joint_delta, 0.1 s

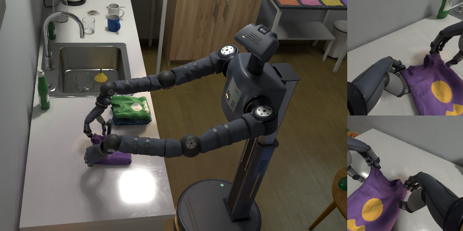R joints 64 4 -34 40 46 -68 21, 730 -57 54, -23 39 -89, 97 9 -21, 39, tips 15 20 124, 21 74 125, 4 74 125, -13 75 122, -28 77 110. L joints 74 9 -59 29 77 -61 10, 738 81 54, -27 -37 -89, -96 19 21, 39, tips 15 -20 125, 21 -74 125, 4 -74 125, -13 -75 122, -27 -77 110. Torso joints 754. Base. Camera 841 1321 1434, -24 -71 -66, -97 23 11

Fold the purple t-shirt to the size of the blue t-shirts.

R495516507510503504491504t500498500i500501500m500501500r500501500l500501500 L502506511483507505470504t500502500i500498500m500498500r500497500l500498500 B500500500
